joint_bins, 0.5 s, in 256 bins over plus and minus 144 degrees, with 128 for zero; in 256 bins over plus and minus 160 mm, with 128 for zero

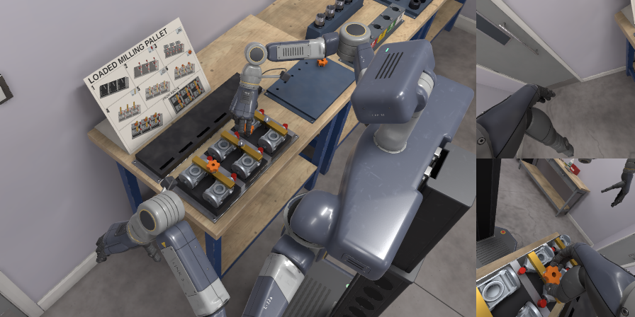R joints 44 89 -92 84 124 -75 -74, 452 -124 140, 0 0 -100, -32 95 0, 29, tips 15 23 124, 24 67 126, 6 67 125, -10 43 56, -22 42 51. L joints 87 87 -60 107 72 -98 31, 403 439 271, -13 7 -99, -93 -35 10, 96, tips 15 12 123, 21 -106 124, 4 -106 125, -13 -107 122, -28 -104 102. Torso joints 612. Base. Camera -4 662 1215, 31 -50 -81, -83 -56 3

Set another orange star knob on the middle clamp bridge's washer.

124 126 127 125 126 128 126 38 128 124 130 128 130 129 128 130 129 128 128 128 128 128 128 128 127 127 128 127 129 128 255 128 128 128 128 128 128 128 128 128 128 128 128 128 128 128 133 128 128 128
